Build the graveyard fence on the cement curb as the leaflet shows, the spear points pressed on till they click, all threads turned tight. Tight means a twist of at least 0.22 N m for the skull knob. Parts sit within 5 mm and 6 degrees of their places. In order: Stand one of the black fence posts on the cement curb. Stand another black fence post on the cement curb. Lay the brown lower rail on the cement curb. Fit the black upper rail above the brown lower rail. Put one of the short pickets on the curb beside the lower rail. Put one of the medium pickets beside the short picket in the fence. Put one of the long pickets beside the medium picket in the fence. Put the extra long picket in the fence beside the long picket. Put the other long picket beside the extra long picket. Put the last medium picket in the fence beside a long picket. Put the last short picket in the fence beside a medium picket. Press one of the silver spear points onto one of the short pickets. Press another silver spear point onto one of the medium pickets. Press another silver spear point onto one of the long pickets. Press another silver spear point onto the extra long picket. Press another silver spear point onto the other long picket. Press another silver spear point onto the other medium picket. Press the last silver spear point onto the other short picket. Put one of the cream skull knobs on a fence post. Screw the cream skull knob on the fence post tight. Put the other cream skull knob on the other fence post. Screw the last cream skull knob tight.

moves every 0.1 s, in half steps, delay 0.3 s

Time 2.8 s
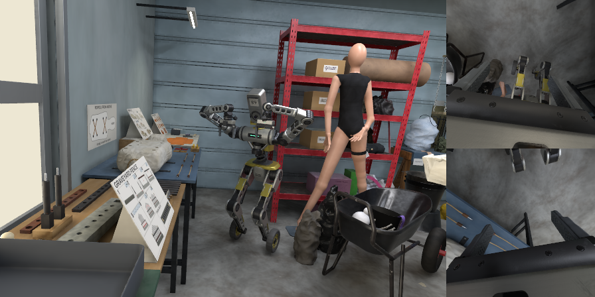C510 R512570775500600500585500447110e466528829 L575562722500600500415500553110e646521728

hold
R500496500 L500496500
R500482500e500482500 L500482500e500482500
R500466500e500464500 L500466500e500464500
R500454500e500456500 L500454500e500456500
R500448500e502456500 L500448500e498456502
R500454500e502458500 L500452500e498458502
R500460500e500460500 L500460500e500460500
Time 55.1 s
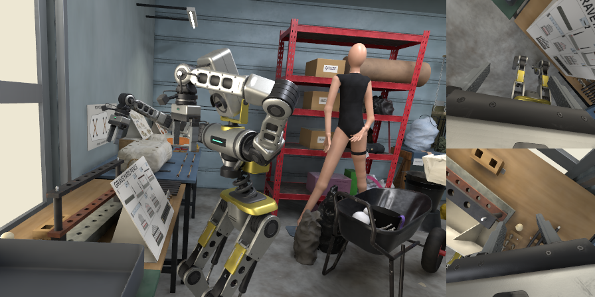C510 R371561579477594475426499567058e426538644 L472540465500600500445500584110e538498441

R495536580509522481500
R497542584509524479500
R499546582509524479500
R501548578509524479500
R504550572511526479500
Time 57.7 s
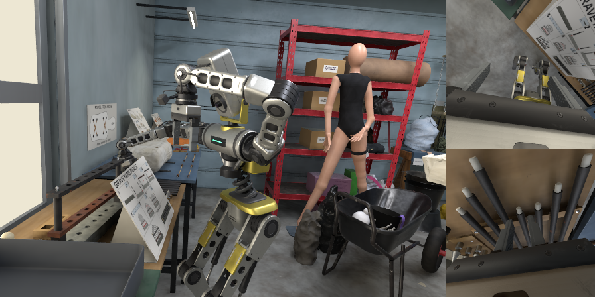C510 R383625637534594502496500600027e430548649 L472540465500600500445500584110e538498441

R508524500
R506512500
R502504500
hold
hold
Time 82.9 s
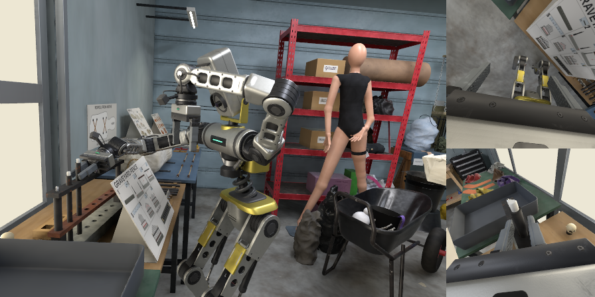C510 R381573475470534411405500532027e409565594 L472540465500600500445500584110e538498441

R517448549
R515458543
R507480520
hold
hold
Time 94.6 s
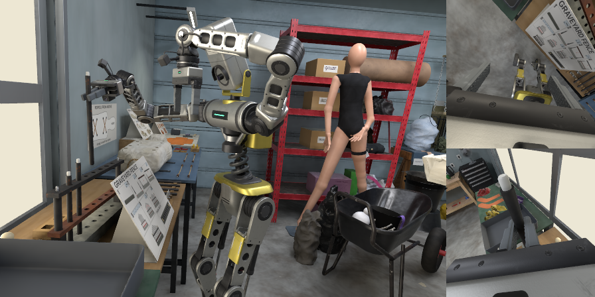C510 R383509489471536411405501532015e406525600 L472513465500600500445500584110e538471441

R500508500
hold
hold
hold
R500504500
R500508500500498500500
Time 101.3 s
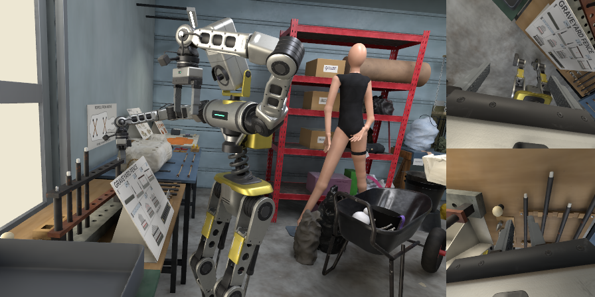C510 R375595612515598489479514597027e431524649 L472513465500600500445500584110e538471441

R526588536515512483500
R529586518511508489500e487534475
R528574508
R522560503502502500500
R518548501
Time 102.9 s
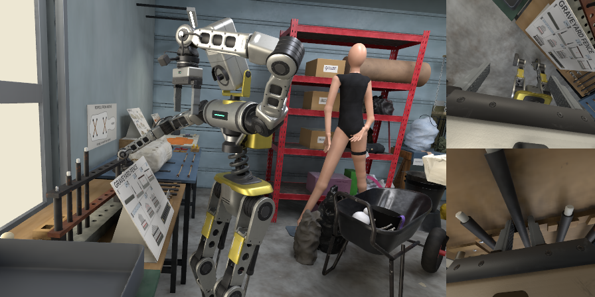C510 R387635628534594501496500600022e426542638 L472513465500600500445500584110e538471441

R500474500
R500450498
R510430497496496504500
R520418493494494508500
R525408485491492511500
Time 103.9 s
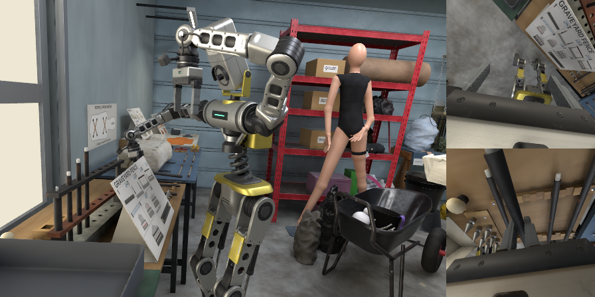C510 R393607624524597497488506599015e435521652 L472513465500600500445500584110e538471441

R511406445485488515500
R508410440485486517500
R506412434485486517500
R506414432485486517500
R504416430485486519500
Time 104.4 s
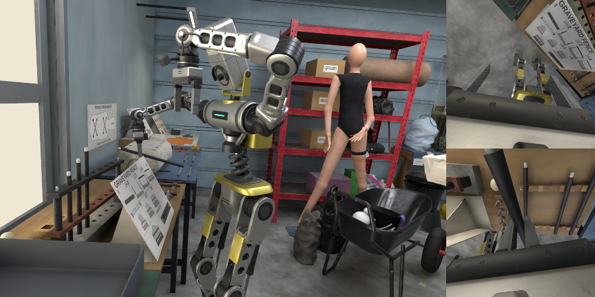C510 R396581610510599486476516596015e445505658 L472513465500600500445500584110e538471441

R502416428485486519500e498514502
R503418424485486519500
R501420422483484521500
R501424420483484521500
R501424416483484523500
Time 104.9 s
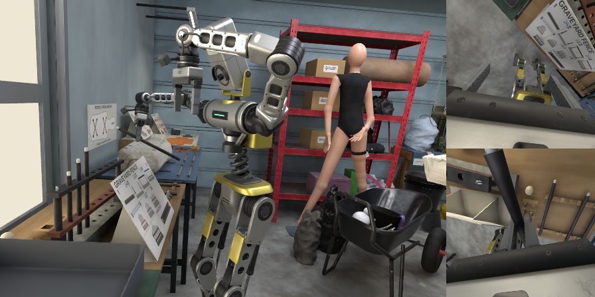C510 R398557590495596473459523589015e449504659 L472513465500600500445500584110e538471441

R499426414483484523500
R499426414483484523500
R497428412480482525500
R497430410480482525500
R496434408480482525500
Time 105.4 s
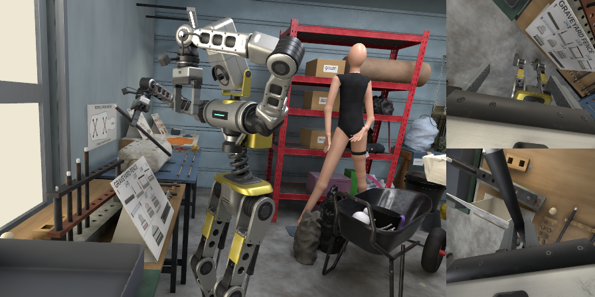C510 R398536568480588456441525577015e438513655 L472513465500600500445500584110e538471441

R494438405480482525500
R492442405480482525500
R492444407480482527500
R488452407480482527500
R482458405478482527500
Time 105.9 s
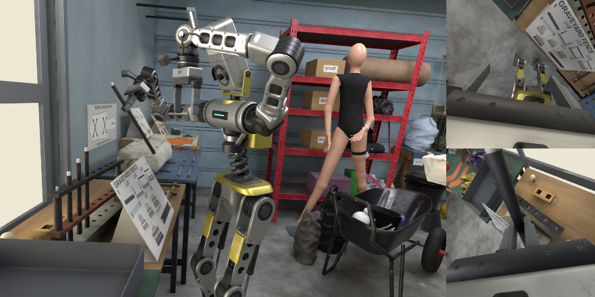C510 R397517542471572437424522561015e418524634 L472513465500600500445500584110e538471441

R476468404478482525500
R470478406480482525500
R461494414480482525500
R454512425483484523500
R457530451487488519500
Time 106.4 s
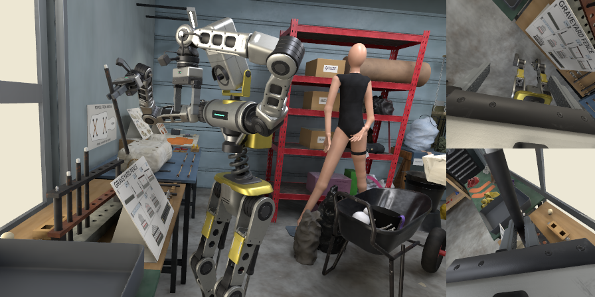C510 R393506516468551420410511543015e409527614 L472513465500600500445500584110e538471441

R465542476491492513500
R480546493494496506500
R492540502
R500524502
hold
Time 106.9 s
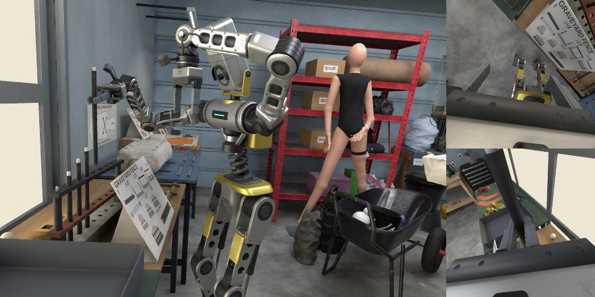C510 R383512501471535411405500531015e409535606 L472513465500600500445500584110e538471441

hold
hold
R498504500
R498508500500502500500
R500510500
R500510500
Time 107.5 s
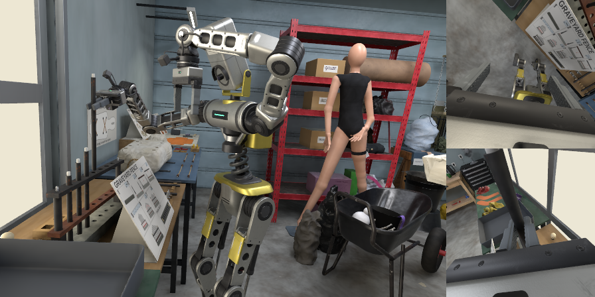C510 R382516501471534411405500531015e410539608 L472513465500600500445500584110e538471441

R500512500
R500514500
R500520502e503502510
R500528502
R500538500
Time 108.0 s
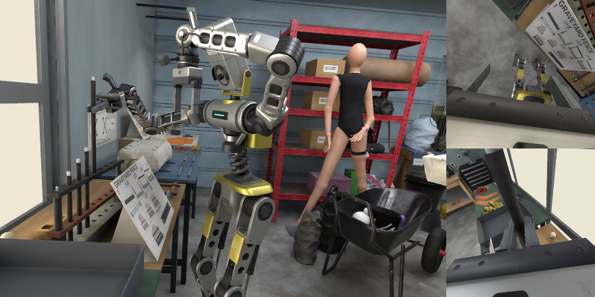C510 R382519501470534411405500532015e411540609 L472513465500600500445500584110e538471441

R500548498
R500558500
R500566500
R500572500
R500576500
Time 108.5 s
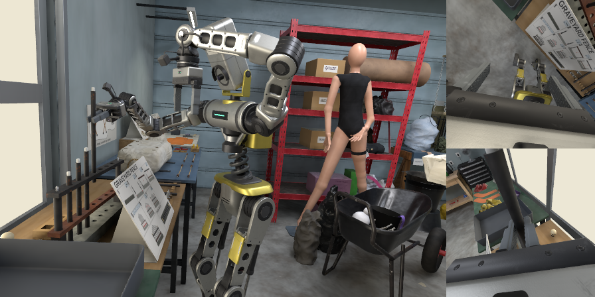C510 R382529501470534411405500532015e413543612 L472513465500600500445500584110e538471441

R500578500
R500576502
R500574500
R500572500
R502562500e512516505
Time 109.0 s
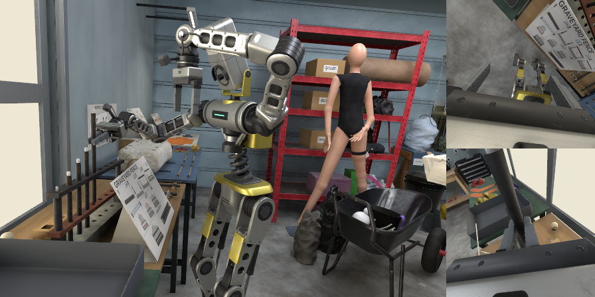C510 R382550501470534411405500532015e418551616 L472513465500600500445500584110e538471441

R500552500e510510505
R500542500
R500536500
R500528500
R500520500
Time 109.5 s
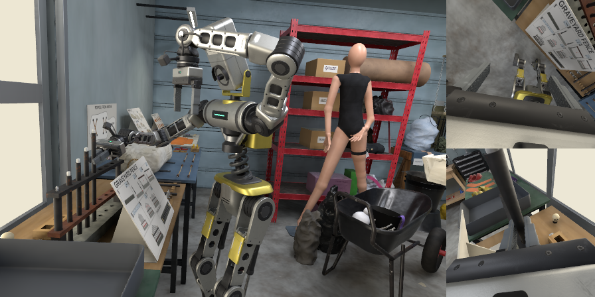C510 R382567501470534411405500532015e422557618 L472513465500600500445500584110e538471441

R500512500
hold
hold
R500500500500500500512
hold
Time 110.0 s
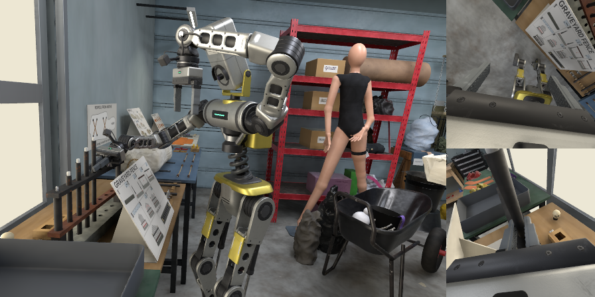C510 R382573501470534411405500532015e424559618 L472513465500600500445500584110e538471441

hold
hold
R502496502
R505480514
R508462529
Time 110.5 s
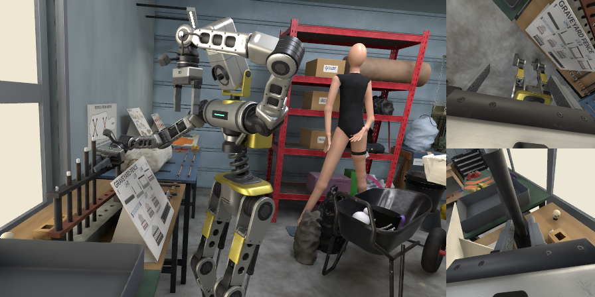C510 R382573501470534411405500532027e424559618 L472513465500600500445500584110e538471441

R511448543504502498500
R511444555506506492500
R503458576511512487500
R496480596517516481500
R490496608519518479500e517420577
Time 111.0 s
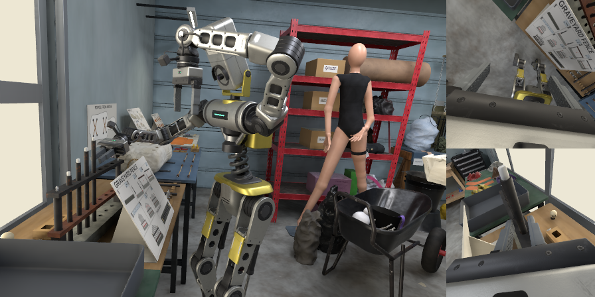C510 R384564509469536412406501533027e424555623 L472513465500600500445500584110e538471441

R487506609519518479500
R486514607521520477500
R486520605521520477500
R486520603521520477500
R486522603521520477500
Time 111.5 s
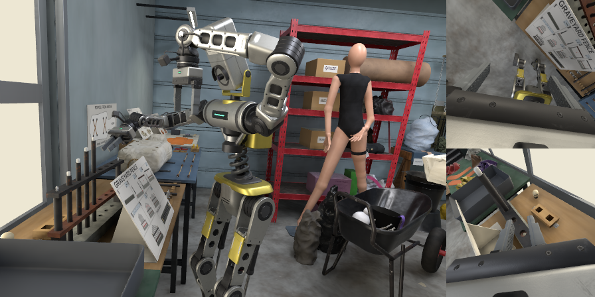C510 R383560533464553423412509547027e428537642 L472513465500600500445500584110e538471441

R488524599521520477500
R488526597521520477500
R490528598521520477500
R490528596521520477500
R490528594521520477500
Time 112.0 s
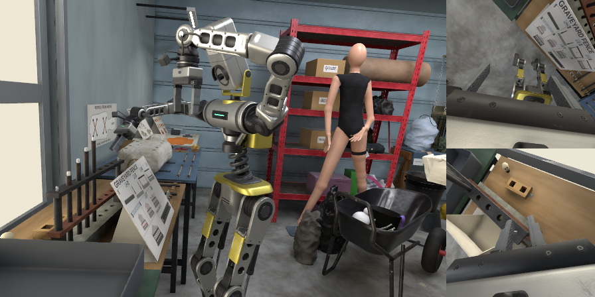C510 R378566564466576445427515567027e436515653 L472513465500600500445500584110e538471441

R492530594521520477500
R494532594521520477500
R494532594521520477500
R494532592521520477500
R494534592521520477500
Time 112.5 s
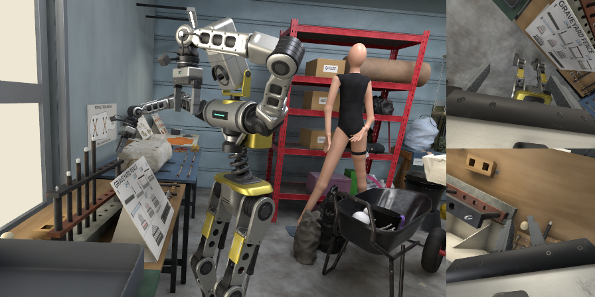C510 R376574590476592468445514582027e440505655 L472513465500600500445500584110e538471441

R494538592521520477500
R496540592521520477500
R498542592521518479500
R500544592521518479500
R502548592523520477500
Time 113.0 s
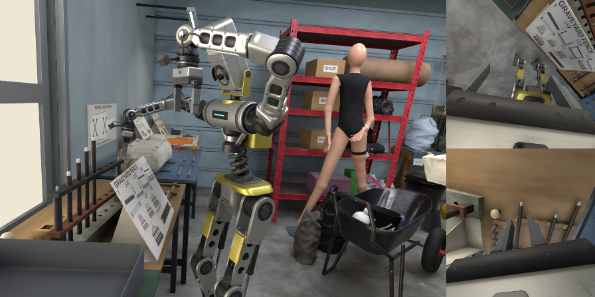C510 R374584616493599490465507593027e439507654 L472513465500600500445500584110e539471441

R504552592523520477500
R507558589521520479500
R509564585521520481500
R513572577519518481500
R520578567519516481500
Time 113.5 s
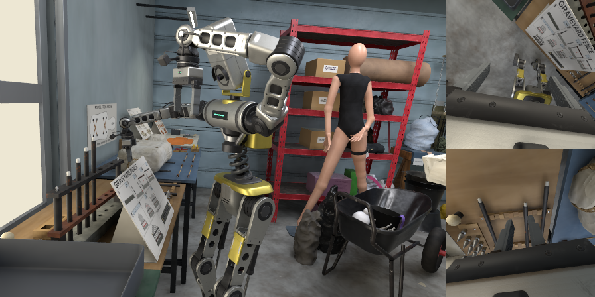C510 R374597642514599510483493598027e435521652 L472513465500600500445500584110e539471441

R525582552515512485500
R526580536511508491500
R523570523508504496500
R519560515504500500500
R515548513
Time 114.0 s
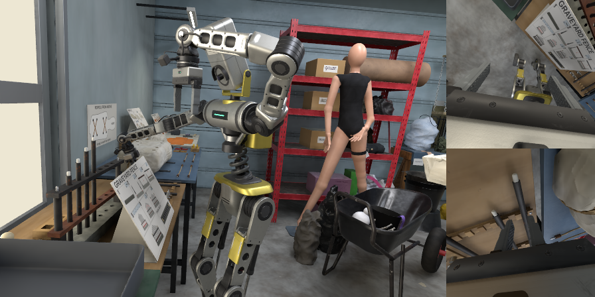C510 R380618660533592521496480598027e429540643 L472513465500600500445500584110e539471441

R511538511
R510530507
R508524504
R504514502
hold
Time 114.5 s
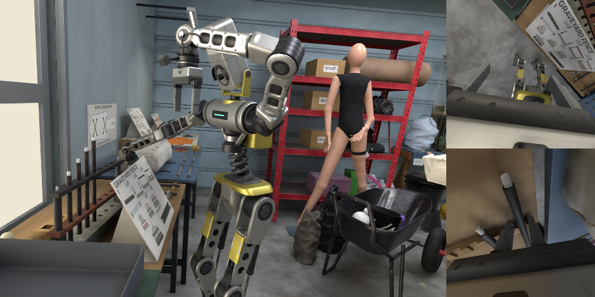C510 R385632664534591523496477597027e429548637 L472513465500600500445500584110e539471441

hold
R500502500500500500473
hold
hold
hold
R500488500
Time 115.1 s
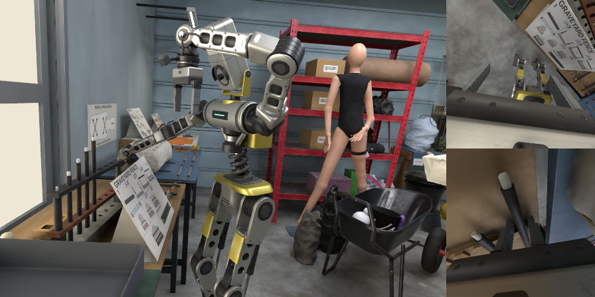C510 R386634664534591523496477597025e429550636 L472513465500600500445500584110e538471441

R498466500
R492442498498498502500
R483426491494496506500
R475418482492492508500
R470412472489490509500
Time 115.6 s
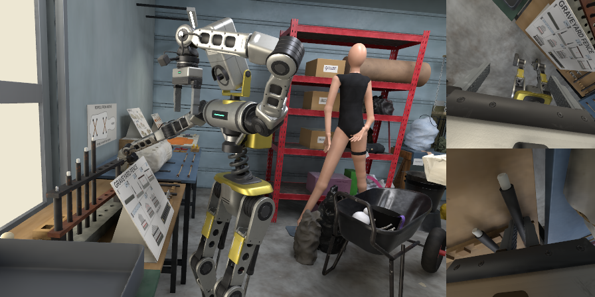C510 R385631664533591523496477597015e430548639 L472513465500600500445500584110e538471441

R468410464489490511500
R468410458487488511500
R471412452485488511500
R471414446485488513500
R473418442485488513500
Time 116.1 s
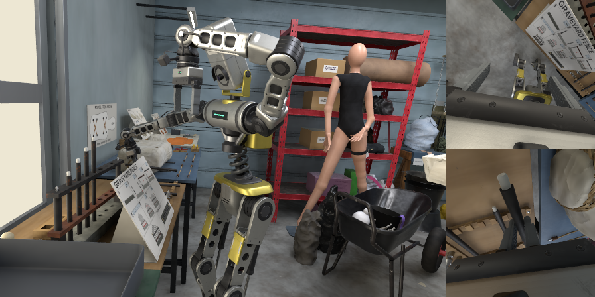C510 R378609658524595518490484598015e433531649 L472513465500600500445500584110e538471441

R474420438485486513500
R476420434485486515500
R478422431485486515500
R480424429485486515500
R480424427483484515500
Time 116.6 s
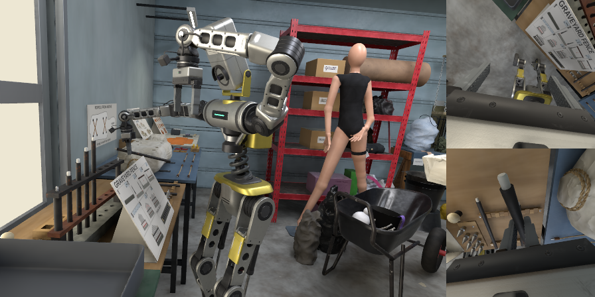C510 R371585643510599507479495598015e435518653 L472513465500600500445500584110e538471441

R482426425483484517500
R485428423483484517500
R485428421483484517500
R487430419483484517500
R489432417483484519500
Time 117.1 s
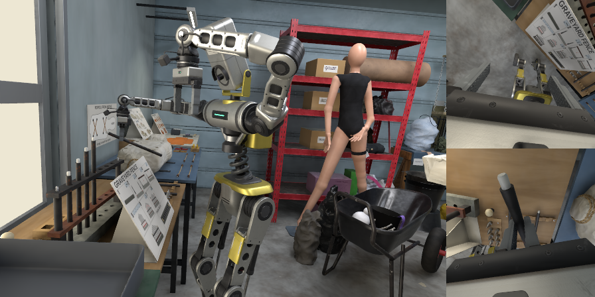C510 R366564623495600492465505594015e436515653 L472513465500600500445500584110e538471441

R493432415481482519500
R495432414481482519500
R495434414481482519500
R497436412481482519500
R499438410481480519500
